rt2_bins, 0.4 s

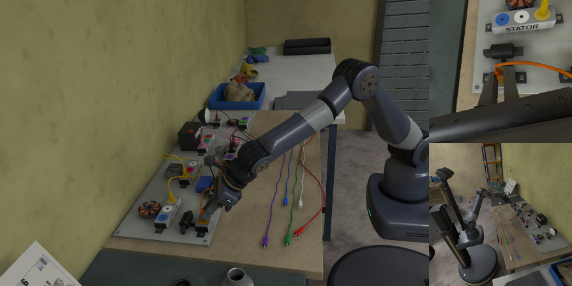R 654 356 57, 64 16 -75, 24 -97 0, 12. Base. Camera 372 1089 684, 26 -85 -46, -96 -24 -11

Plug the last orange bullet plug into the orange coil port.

0 127 128 118 128 128 128 255 128 128 128
